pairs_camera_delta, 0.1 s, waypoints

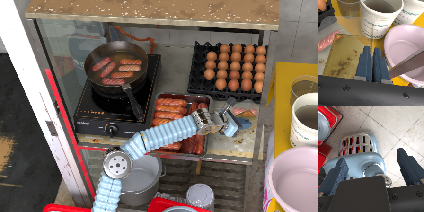R 294 430 1238, 7 64 76, 58 59 -56, 94. L 321 66 1717, 78 6 62, 43 67 -61, 7. Camera 1518, -7 -64 -76

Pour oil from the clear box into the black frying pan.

R: position x=+0 y=+0 z=+0 rotation rx=+0.1 ry=+0.0 rz=+0.0 | L: position x=-22 y=-26 z=-15 rotation rx=+0.0 ry=+0.3 rz=+0.1 grip=-7
